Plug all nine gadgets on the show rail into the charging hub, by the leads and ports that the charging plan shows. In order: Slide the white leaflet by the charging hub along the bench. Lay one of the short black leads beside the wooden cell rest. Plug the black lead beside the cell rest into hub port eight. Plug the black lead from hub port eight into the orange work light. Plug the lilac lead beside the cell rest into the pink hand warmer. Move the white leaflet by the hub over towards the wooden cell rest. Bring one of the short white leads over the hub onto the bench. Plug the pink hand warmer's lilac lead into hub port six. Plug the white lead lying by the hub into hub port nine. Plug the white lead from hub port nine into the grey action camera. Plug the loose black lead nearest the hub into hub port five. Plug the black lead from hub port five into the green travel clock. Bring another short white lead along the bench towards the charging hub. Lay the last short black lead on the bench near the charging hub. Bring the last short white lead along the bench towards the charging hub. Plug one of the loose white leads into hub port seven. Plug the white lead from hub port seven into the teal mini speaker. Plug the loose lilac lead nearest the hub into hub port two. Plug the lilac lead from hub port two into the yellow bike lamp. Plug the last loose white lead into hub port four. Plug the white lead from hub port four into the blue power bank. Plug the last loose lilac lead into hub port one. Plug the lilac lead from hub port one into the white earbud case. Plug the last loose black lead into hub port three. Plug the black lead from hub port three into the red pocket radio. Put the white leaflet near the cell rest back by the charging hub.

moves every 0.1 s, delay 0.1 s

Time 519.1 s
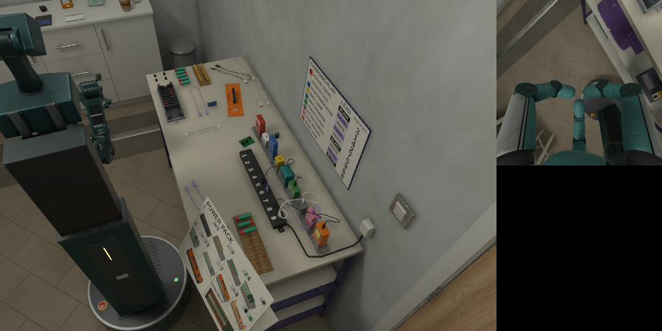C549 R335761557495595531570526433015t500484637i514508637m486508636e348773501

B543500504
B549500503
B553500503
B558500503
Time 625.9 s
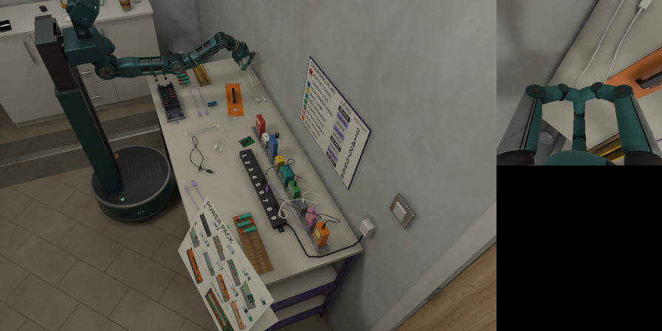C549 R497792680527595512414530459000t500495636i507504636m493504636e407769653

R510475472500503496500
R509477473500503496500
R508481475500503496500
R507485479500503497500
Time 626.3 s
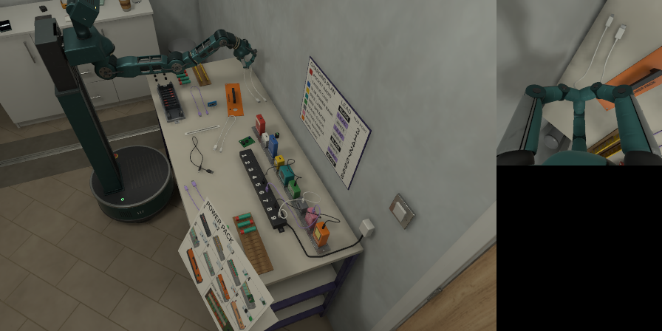C549 R501781669533594511414535464000t500495636i507504636m493504636e409763647

R506489484500502498500
R503494491
hold
R500500500
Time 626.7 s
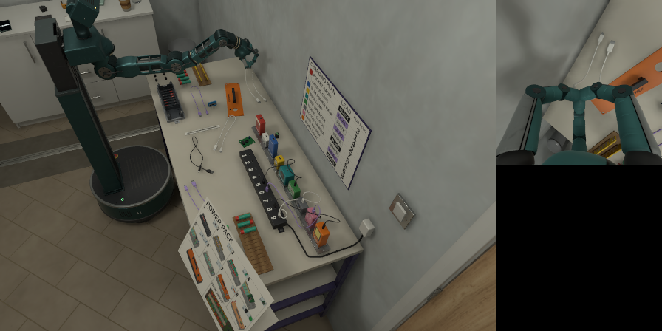C549 R504776662537592510414538466000t500495636i507504636m493504636e409760644

hold
hold
hold
R500498500
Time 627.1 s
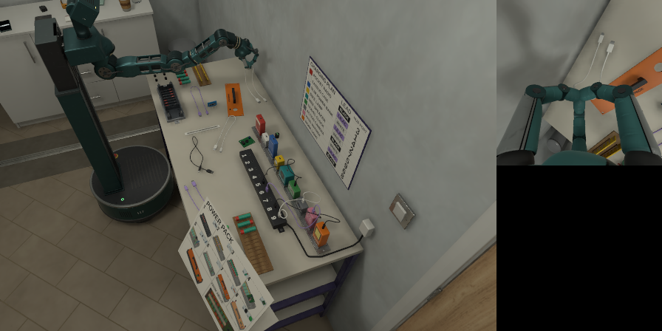C549 R504776662537592510414538466000t500495636i507504636m493504636e409760644

R500494500e499496501
R500488500e499491500
R500483500e499485501
R499481500e500482501
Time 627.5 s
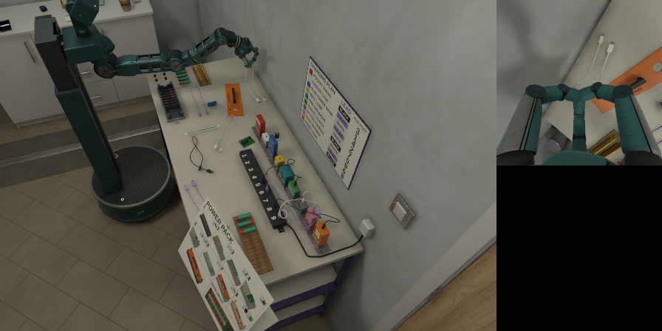C549 R504774662537592510414538466000t500495636i507504636m493504636e409758644

R500476500e500478501
R500472501e500473501
R500469500e500470501
R500474500e500475501
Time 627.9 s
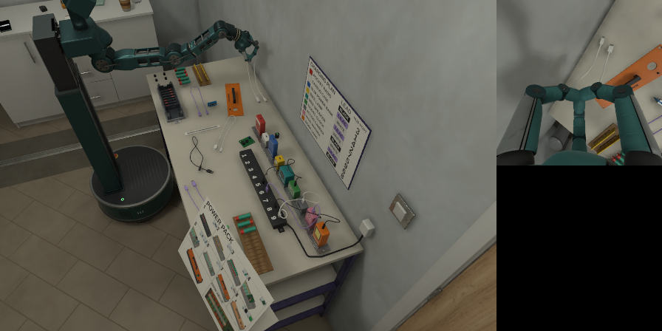C549 R504764662537592510414538466000t500495636i507504636m493504636e409748644

R500478500e500480500
R500480500e500481501
R501478500e500479501
R500479500e500480501
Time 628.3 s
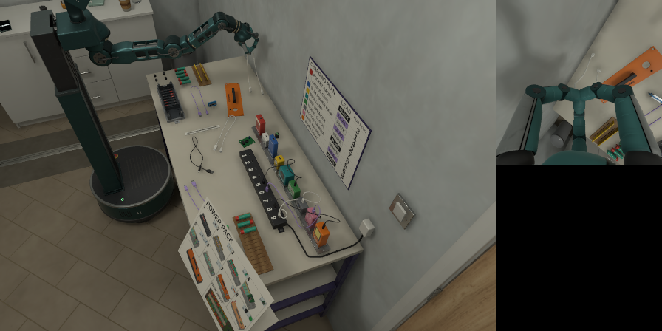C549 R504754662537592510414538466000t500495636i507504636m493504636e409738644

R500478500e500479501
R500475500e500476501
R500475500e500476501
R500475500e500477501
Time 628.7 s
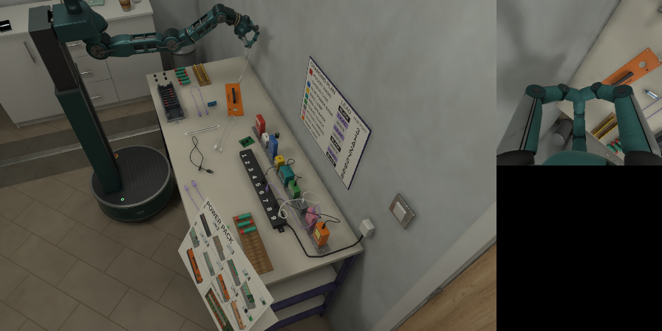C549 R504744662537592510414538466000t500495636i507504636m493504636e409728644

R500477500e500478501
R501477500e499477500
R501477500e499478500
R500476500e500478501
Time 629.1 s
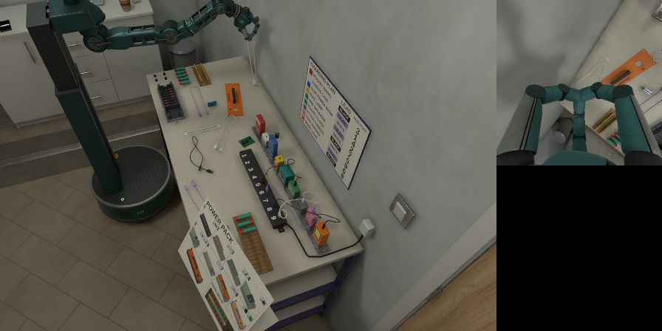C549 R504734662537592510414538466000t500495636i507504636m493504636e409718644

R500478500e500479501
R500478500e500479501
R500477500e499478500
R500475500e500477501
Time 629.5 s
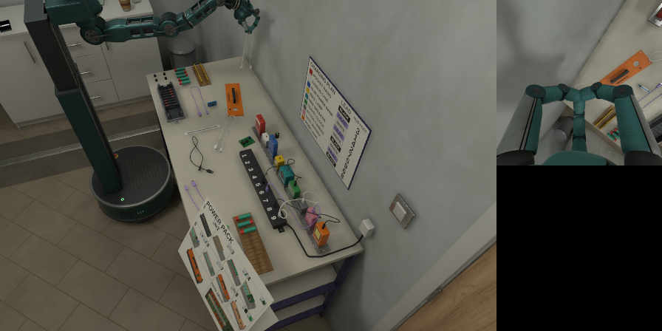C549 R504725662537592510414538466000t500495636i507504636m493504636e409709644

R500477500e500478501
R500479500e500480501
R500482500e500483501
R500486500e500487501
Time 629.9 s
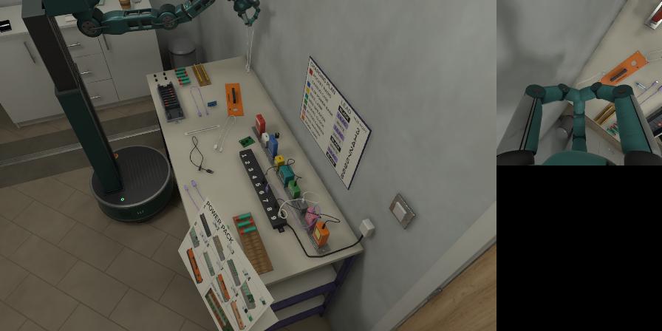C549 R504716662537592510414538466000t500495636i507504636m493504636e409700644

R500492500
R500496500
hold
hold
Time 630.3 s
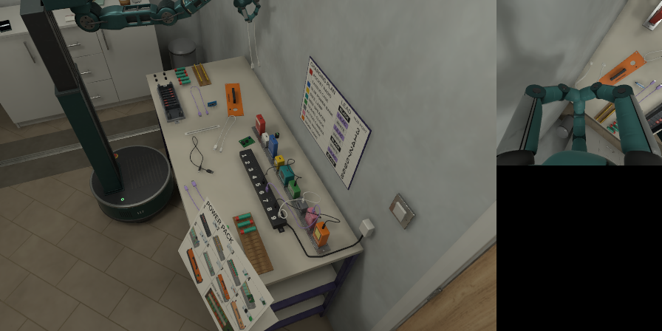C549 R504712662537592510414538466000t500495636i507504636m493504636e409696644

hold
hold
hold
hold
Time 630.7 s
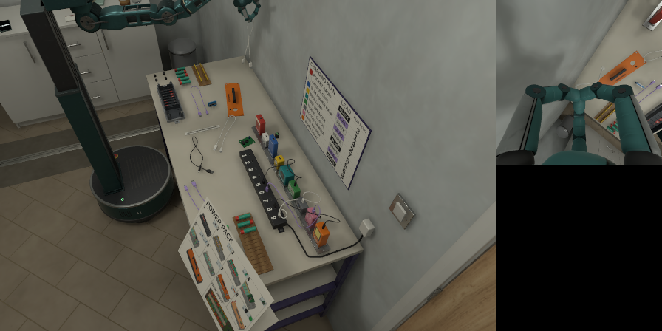C549 R504711662537593510414538466000t500495636i507504636m493504636e409695644

hold
R500500500
hold
hold
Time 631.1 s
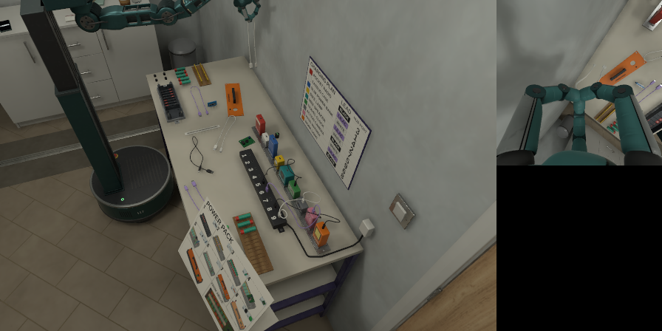C549 R504711662537592510414538466000t500495636i507504636m493504636e409695644

hold
hold
hold
hold
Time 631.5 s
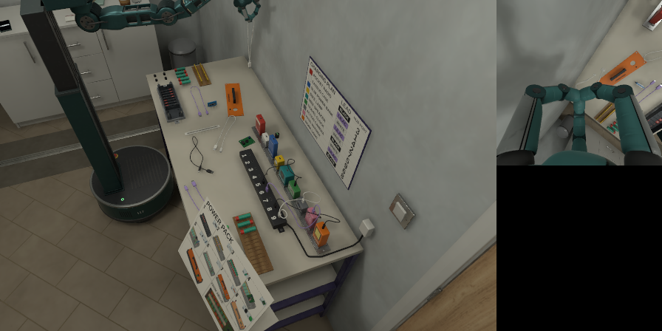C549 R504711662537592510414538466000t500495636i507504636m493504636e409695644

hold
hold
hold
hold
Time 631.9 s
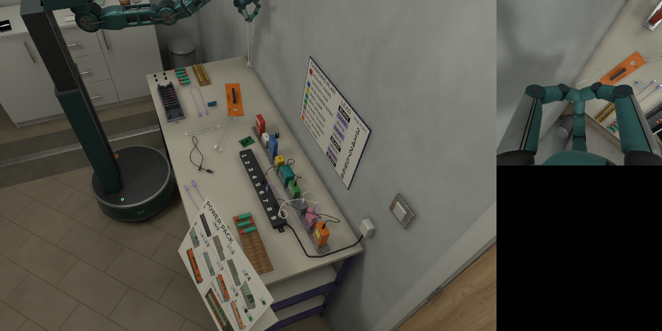C549 R504711662537592510414538466000t500495636i507504636m493504636e409695644

hold
hold
hold
hold
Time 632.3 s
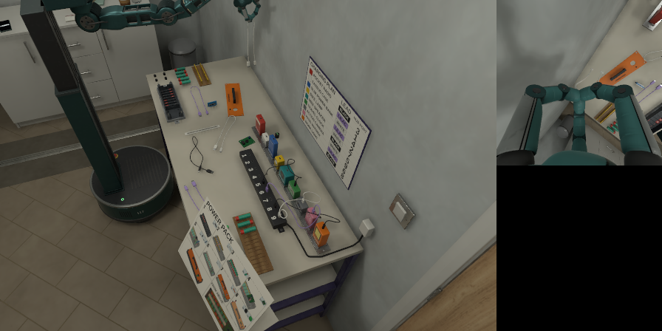C549 R504711662537592510414538466000t500495636i507504636m493504636e409695644

hold
hold
hold
hold
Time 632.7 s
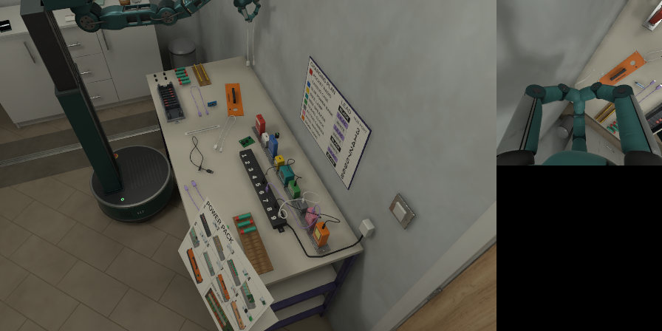C549 R504711662537592510414538466000t500495636i507504636m493504636e409695644

hold
hold
hold
hold
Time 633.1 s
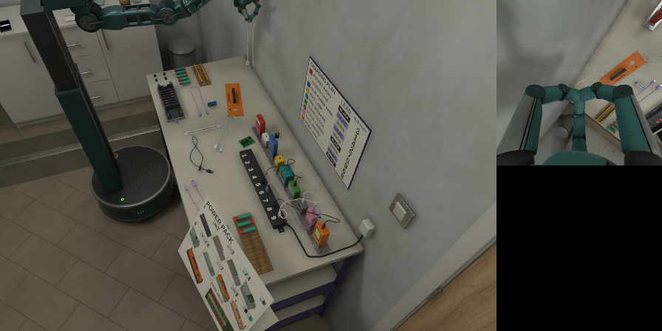C549 R504711662537592510414538466000t500495636i507504636m493504636e409695644

hold
hold
hold
hold
